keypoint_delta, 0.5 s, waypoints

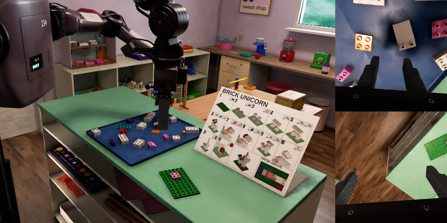R 5 267 630, 0 100 0, 4 0 100, 110. L 7 575 1314, 0 100 0, 40 0 91, 37. Base. Camera 644, 2 38 92, 100 -5 0

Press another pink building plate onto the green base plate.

R500500500500500500500500500 L489514595487500503514500495 B500500500
